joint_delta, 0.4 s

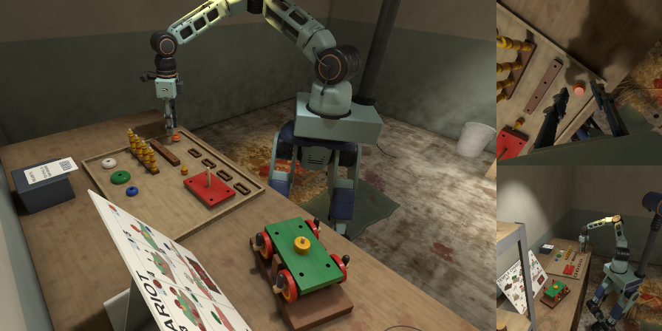R joints -55 -60 -120 92 -58 63 31, 62 -546 69, 0 -2 -100, -98 -19 0, 52. Torso joints 349. Base. Camera 935 -157 535, -82 -9 -56, -14 99 4

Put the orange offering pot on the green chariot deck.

R517485527512476512338500
